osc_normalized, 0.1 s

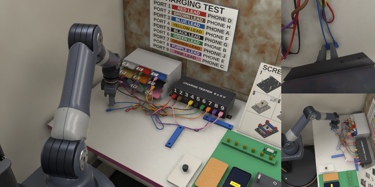R 541 218 30, -3 4 -100, -87 -49 0, 15. Base. Camera -325 -537 980, 65 44 -62, 55 -83 -2

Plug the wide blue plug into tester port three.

[-0.025, 0.081, 0.044, 0.009, 0.003, -0.041, 1.00, 0.000, 0.000, 0.000]
